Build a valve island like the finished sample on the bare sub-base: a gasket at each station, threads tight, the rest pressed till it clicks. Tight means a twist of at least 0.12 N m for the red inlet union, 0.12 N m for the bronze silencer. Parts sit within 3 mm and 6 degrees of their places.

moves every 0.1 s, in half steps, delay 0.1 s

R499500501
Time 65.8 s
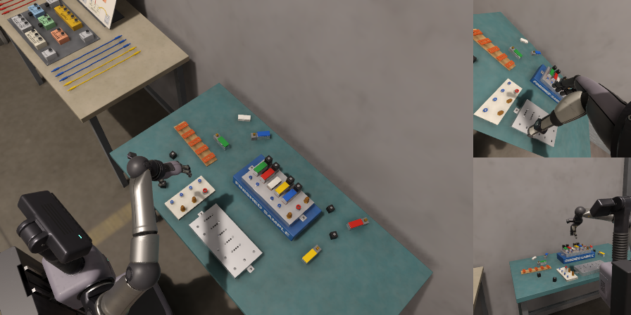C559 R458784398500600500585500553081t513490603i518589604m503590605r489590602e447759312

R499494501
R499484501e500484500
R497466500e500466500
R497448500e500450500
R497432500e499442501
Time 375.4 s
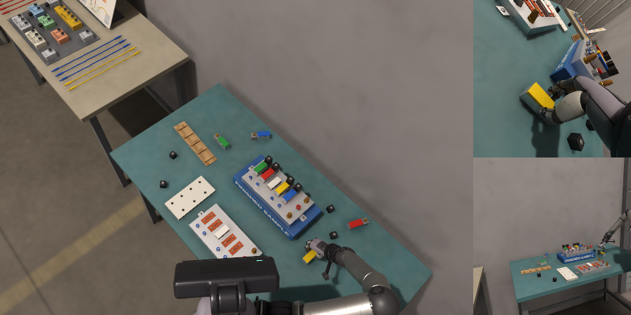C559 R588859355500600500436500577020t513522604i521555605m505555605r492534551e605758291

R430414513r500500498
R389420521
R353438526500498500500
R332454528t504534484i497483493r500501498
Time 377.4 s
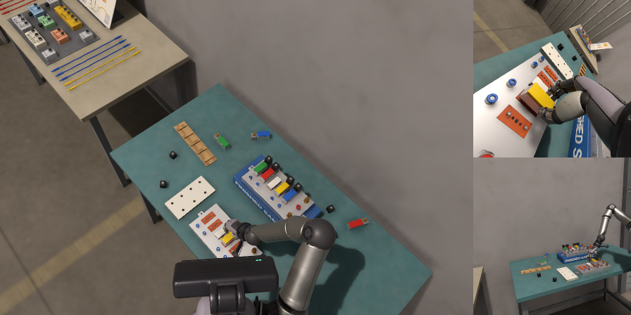C559 R509849370500600500434500575020t513522604i521555605m505555605r491536546e566745334

R496500499501498499500
R496502499501498496500
R494506497
R497508497501500496500
R497510497
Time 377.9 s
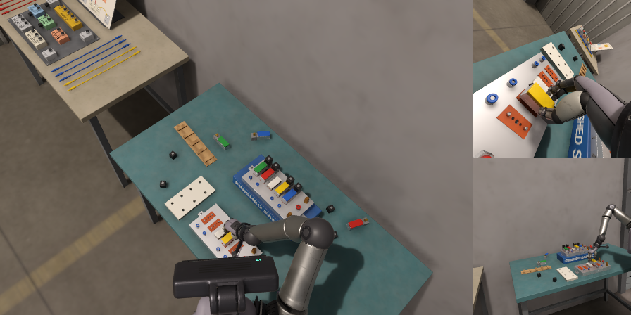C559 R508849370502600500434501575020t513522604i521555605m505555605r491536546e565746335

R499512499
R499514499
R499516499
R499518499
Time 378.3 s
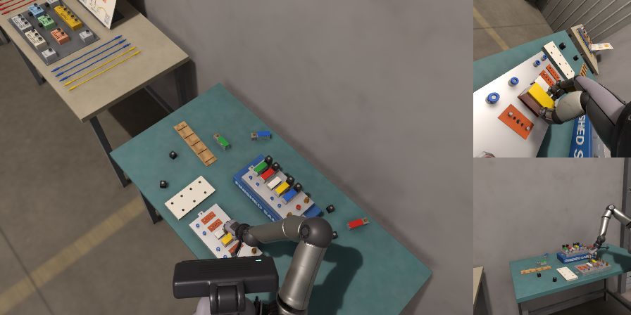C559 R508851370502600501434501575020t513522604i521555605m505555605r491536546e564747336

R500522500
R500524500t505534484i496482493m500483492
R500526500
R499522499
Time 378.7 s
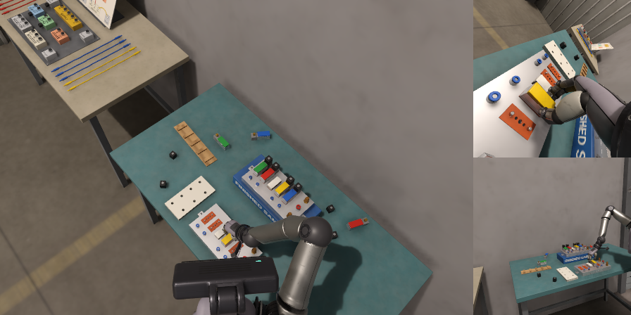C559 R508852370502600501434500575020t512522604i519554605m506554605r491536546e565748337

R499520499t504534484i499484494
R499512499
R499506499
R500498497
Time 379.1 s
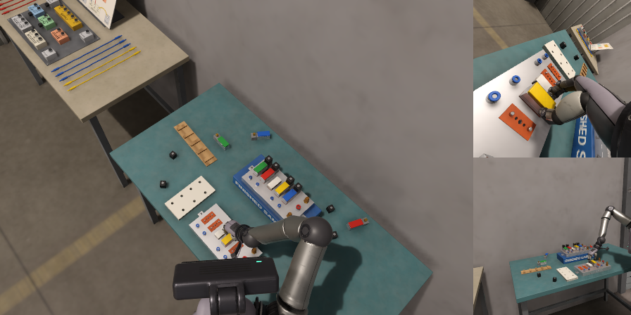C559 R508852370502600502434500575020t512522604i520554604m507554604r491536546e565749337

R500494497
R498492496
hold
hold
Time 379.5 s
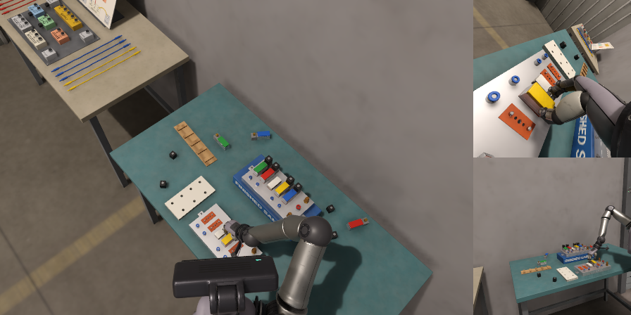C559 R508852370502600501434501575020t513522604i521554605m507554605r491536546e565748337

hold
hold
R497498497
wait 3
Rt502522493i498490497m498489496
Rt500504499i500498499m500498499
Rt500499500i500501500m500501500
Rt500498500i500502500m501502500
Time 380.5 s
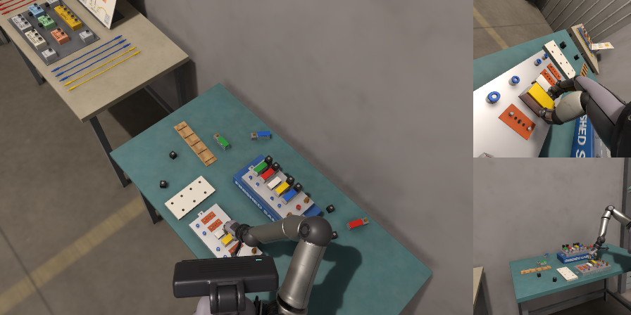C559 R508852370502600501434501575022t513521604i521555605m507555605r491536546e564748337

Rt500497500i500503500m500503500
Rt500494500i500506500m500506500r500499501
Ri500508500m499507500r500499504
R500500500t500497500i499505500
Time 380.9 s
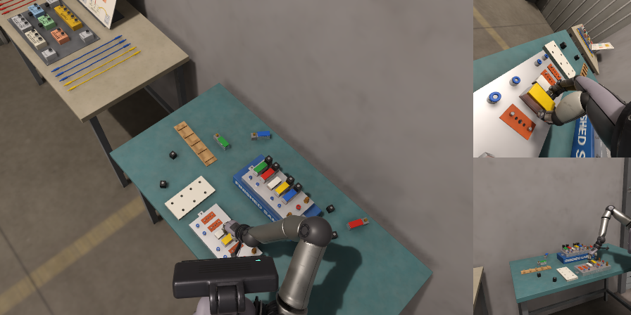C559 R508852370502600501434501575033t513515605i521561605m507561605r491535548e564748336

Rm498503500r501499505
Rr501499505
R499494499m499500500
R499478499r500500503
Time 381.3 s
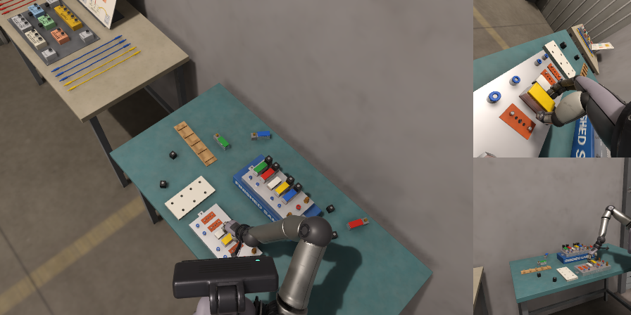C559 R508852370502600501434501575037t513514604i520563605m505564605r492534554e564748336

R499454499
R499424499500500503500
R499398499
R499376499
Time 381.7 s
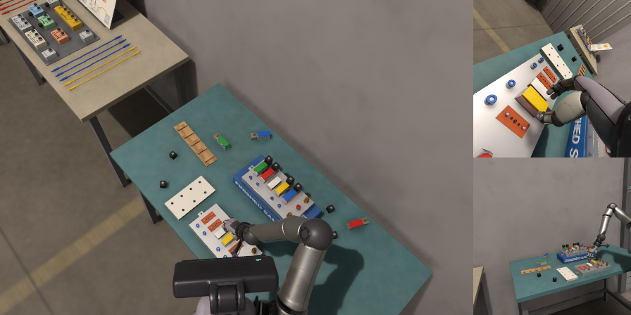C559 R508845370502600501434501575037t513514604i520563605m505564605r492534555e563743333

R499372499499500501500
R499388499499500501500
R497416497
R499450499
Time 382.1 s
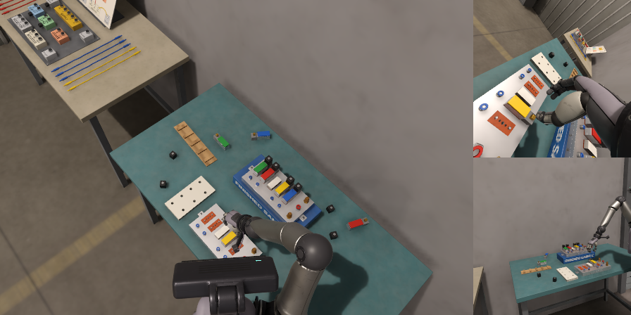C559 R508826370501600501434500575037t513514604i520563605m505564605r492534555e556727314

hold
hold
hold
hold
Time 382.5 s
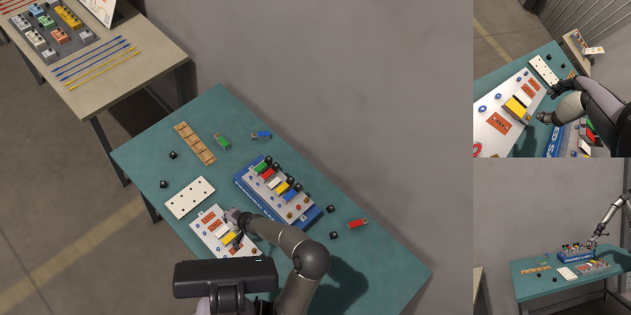C559 R508823370500600500434500575037t513514604i520563605m505564605r492534555e554725312

hold
R493496502500498503500
R479490505500492506500
R459476511500480514500
R438456518503468523500
R426432529505458532500e570538537
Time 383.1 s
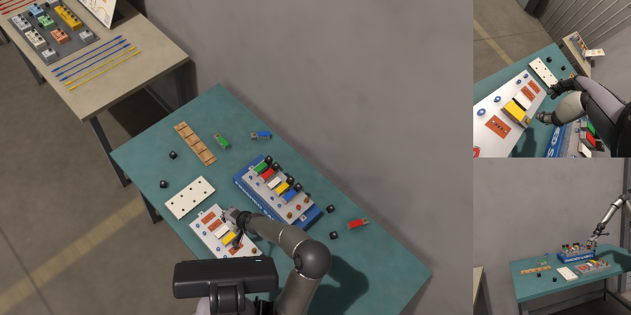C559 R505821371497600500430497571037t513514604i520563605m505564605r492534555e557727313

R427406541511450538500e590556545
R448384558516448541500e609574548
R488368579524452539500e620592545
R545364604530464535500e627610538
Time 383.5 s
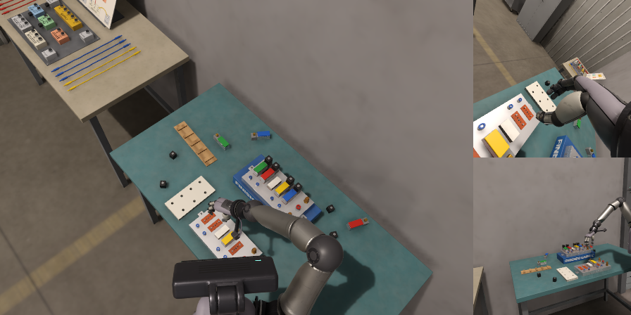C559 R494807377477597502416479551037t513514604i520563605m505564605r492534555e571735320

R618376629533480526500e631624525
R699402645533502515500e629636507
R778442649527526501500e623640487
R848490631514548488500e612640466
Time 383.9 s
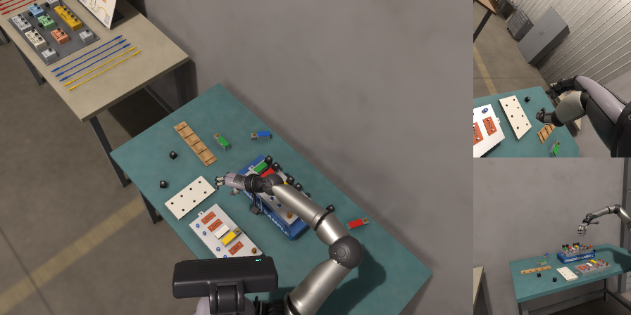C559 R505790393464592513415462535037t513515604i520563605m505564605r492534555e586749323

R900538594501566479500e601632444
R928580541484580473500e586622430
R928606480471586472500e570600421
R901618424460586473500e555584414
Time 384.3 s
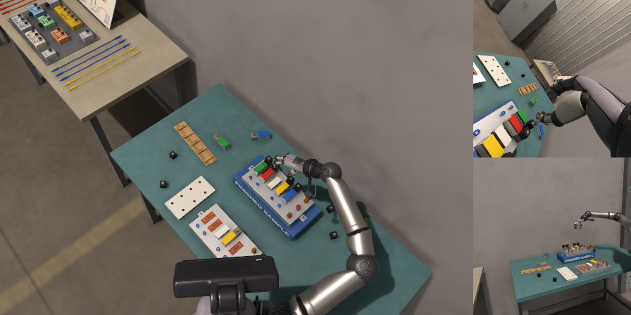C559 R569793411478594525428467561037t513515604i520563605m505564605r492534555e605774313

R851614384456580477500e542564421
R784600368457570481500e532548431
R712576376463554487500e520534444
R638550405473538491500
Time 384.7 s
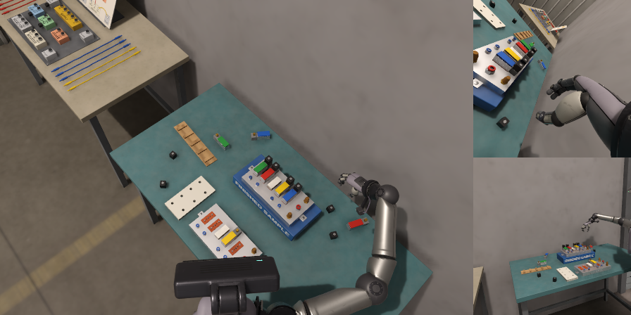C559 R618809397495599511453488587037t513515604i520563605m505564605r492534555e609781304

R574526443
hold
hold
hold
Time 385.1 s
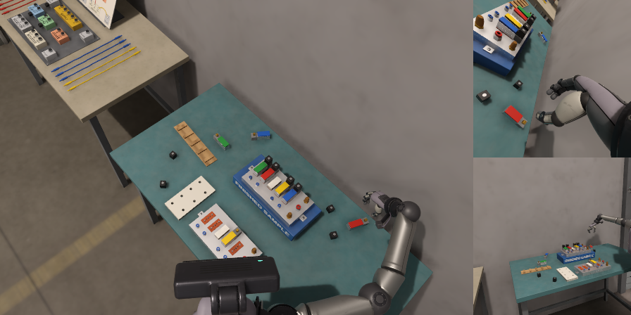C559 R636815384499600500468500595037t513515604i520563605m505564605r492534555e611784299

hold
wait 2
R494496500
hold
hold
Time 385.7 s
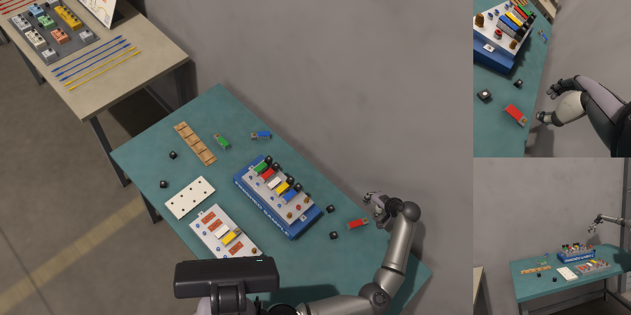C559 R636815384500600500468500595037t513515604i520563605m505564605r492534555e611784299

hold
R499512501
R500530503
R506560506
R509588508
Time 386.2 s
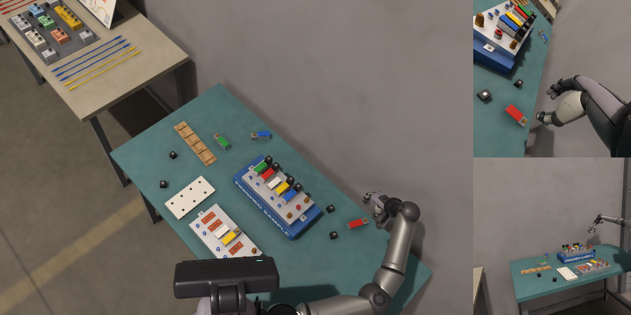C559 R636817385500600500468500595037t513515604i520563605m505564605r492534555e611785299

R512612511
R513628512
R514630511
R513624510501502499500
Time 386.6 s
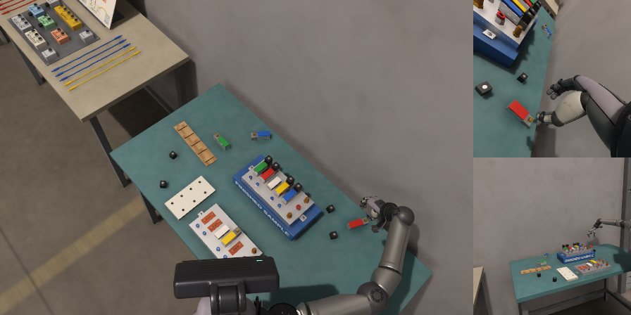C559 R638831386499600500468500595037t513515604i520563605m505564605r492534555e611788301

R510602507
R507576504
R504546501
hold
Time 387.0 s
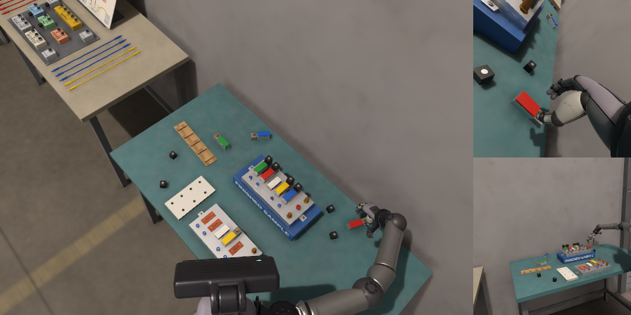C559 R640848388500600500468500595037t513515604i520563605m505564605r492534555e609792305

hold
R497502500
hold
hold
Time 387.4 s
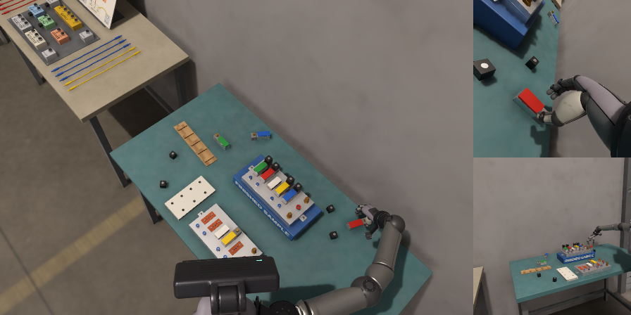C559 R640852388500600500469500595037t513515604i520563605m505564605r492534555e609794306

R499510499
R497520497499498499500
R497532497
R496538499
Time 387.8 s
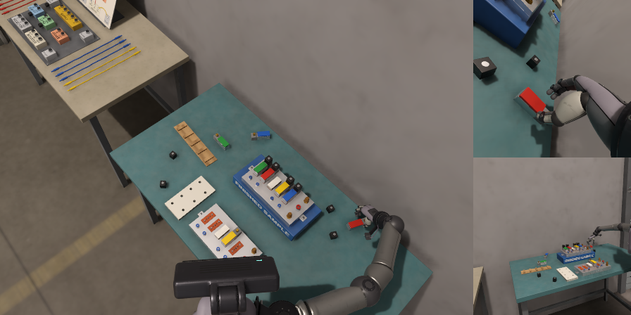C559 R640853388500600500468500595037t513515604i520563605m505564605r492534555e609794307

R497536500
R499530499
R499518499
hold
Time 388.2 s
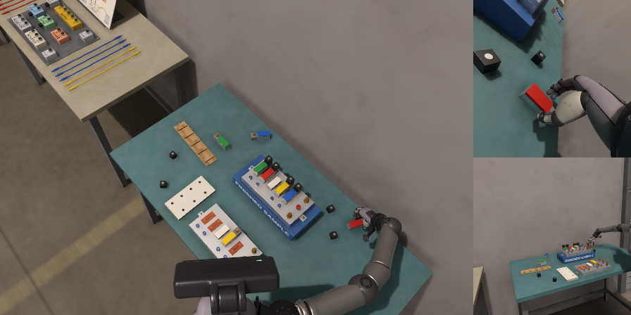C559 R640859388500600500468501595037t513515604i520563605m505564605r492534555e608797309

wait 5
R499498499
hold
hold
hold
Rt500505500i500496500m500495500
hold
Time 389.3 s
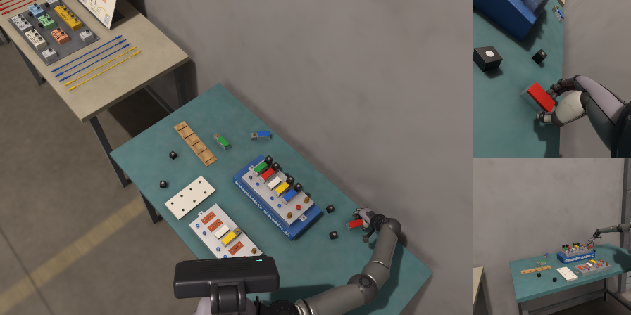C559 R640860388500600500468500595037t513515604i520563605m505564605r492534555e608797309

Rt500505500i500496500m500495500
Rt500504500i500496500m500495500
Rt500504500m500495500
Rt500504500i500496500m500497500
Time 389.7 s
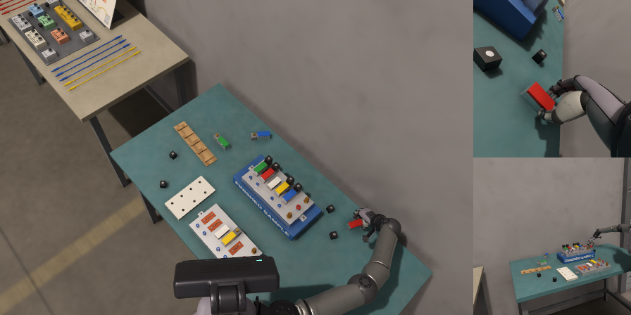C559 R640860388500600500468500595025t513520605i520558605m505557606r492534555e608797309

Rt500499500m500501500
Rt500506499i500499500m500496499
Rt502519494i499493498m499489496r500500499
Rt503531487i498487495m499484493r500500497
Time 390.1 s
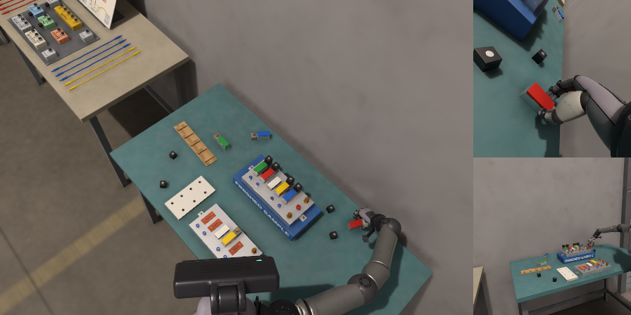C559 R640860388500600500468500595024t513521605i520557605m505556606r492534555e608797309

R499492499t504534485i498484495m499483492
R499482499i498484495m500482492
R491460495r500500498e509488479
R479432491r500500498e517478459
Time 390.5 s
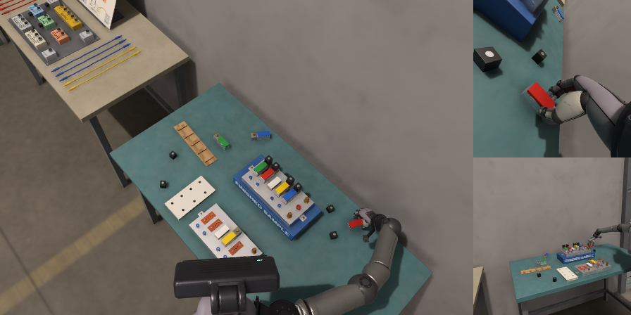C559 R640858387500600499468501595020t513523604i519556605m507556605r492534552e608796308

R449418479500496500500r500500498
R407418464500494500500
R370432451500490500500r500500498
R343448444500488500500
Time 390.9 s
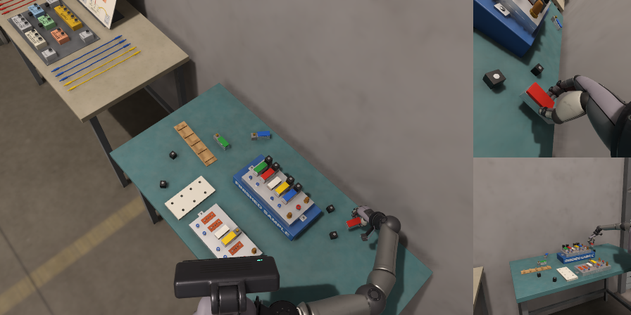C559 R630847384501600499466501594020t513523604i519556605m508555605r492534550e612791295

R329460444501486501500
R322466449501486501500r500501498
R319468455500486503500
R318468462499484501500
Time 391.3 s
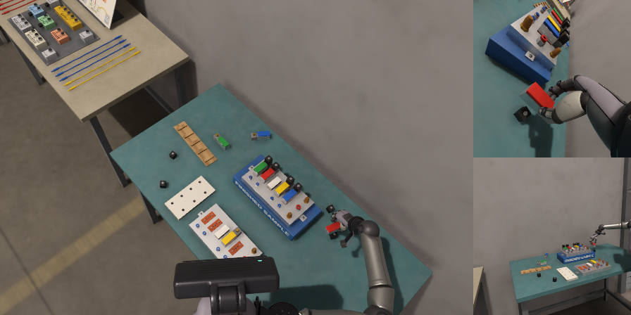C559 R605841376501600500459500591020t513523604i519556605m508555605r492535548e613790282

R318470467499484501500
R317470474500484500500t504533485r500501500
R319472482500486500500
R317476489501486501500
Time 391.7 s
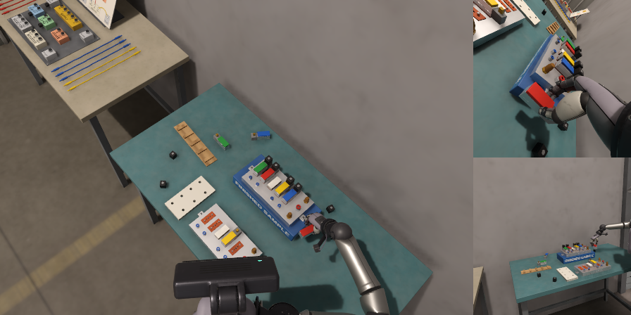C559 R581838372501600500453501588020t513523604i519556605m508555605r492535547e613789281

R316482496500486503500
R315492503499484501500
R316500510499484501500e478504631
R316508515500486500500e462510647
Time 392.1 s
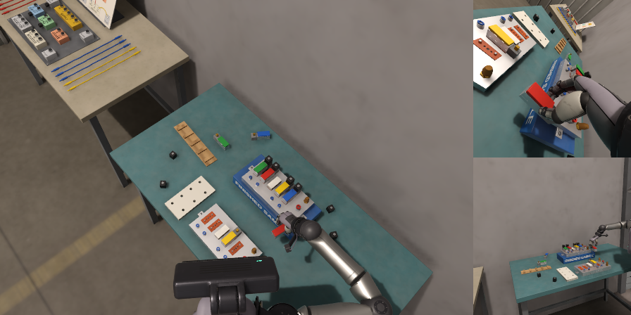C559 R554835372501600500447501584020t513523604i519556605m508555605r492536547e612788292

R318514523501486501500e444514654
R317516530501486501500
R318518537501486501500
R320518541501486501500
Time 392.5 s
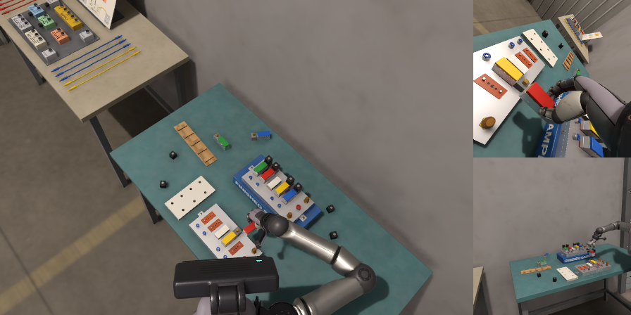C559 R527837376501600500440501580020t513523604i519556605m508555605r492536547e606789315

R331526543501486501500
R351538543501488501500e385536606
R383548535
R424552524500494500500
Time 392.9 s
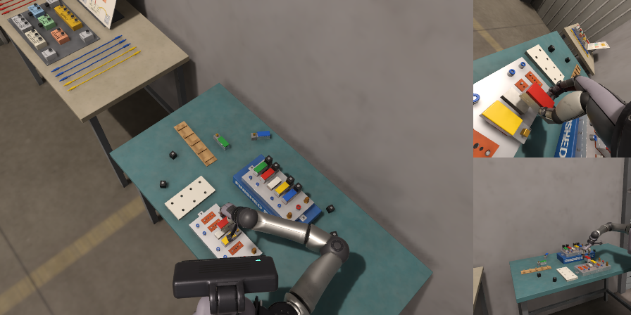C559 R502842383501600500435501576020t513523604i519556605m508555605r492536547e589790337

R461544512
R485528505
Rm497481491
hold
